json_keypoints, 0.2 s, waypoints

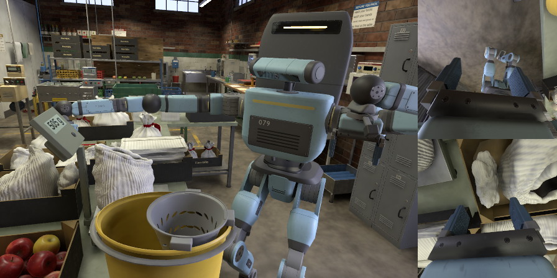R 660 -806 271, 17 18 -97, 71 -70 0, 80. L 520 320 460, 0 0 -100, 9 -100 0, 94. Camera 1298 335 705, -81 -49 -31, -53 85 4
{"right": {"points": [640.1, -826.9, 387.2, 624.4, -770.7, 270.9, 696.2, -840.9, 270.6]}, "left": {"points": [520.0, 320.2, 580.4, 525.3, 263.3, 460.5, 515.2, 376.9, 460.4]}}

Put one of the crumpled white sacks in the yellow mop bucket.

{"right": {"points": [643.3, -822.5, 380.4, 628.5, -766.8, 263.8, 699.5, -837.7, 264.1]}, "left": {"points": [519.5, 320.6, 580.6, 524.8, 263.7, 460.6, 514.7, 377.2, 460.5]}}
